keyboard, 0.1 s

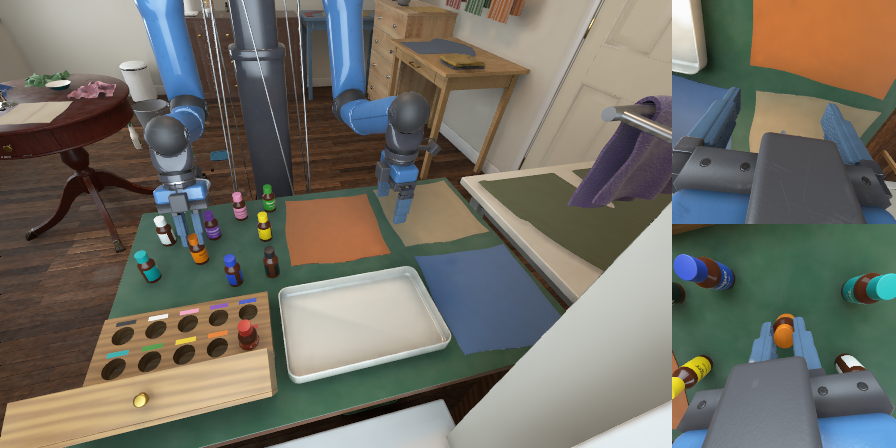R -303 495 488, 8 94 -33, -97 0 -24, 22. L 146 456 580, 0 100 0, -25 0 97, 94. Base. Camera 569, 2 67 74, 100 -3 0

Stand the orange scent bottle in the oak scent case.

R> x22
